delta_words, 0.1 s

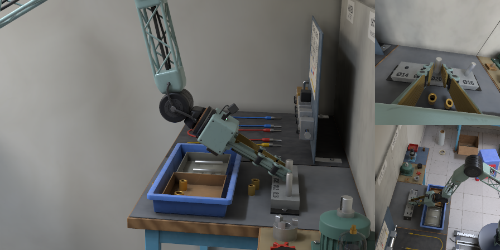R 264 547 1628, 86 50 -13, -16 0 -99, 27. Camera 609, 0 25 97, 100 -1 0

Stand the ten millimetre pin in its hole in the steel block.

R left 18 up 17 away 8 tipaway 1 tipleft 3
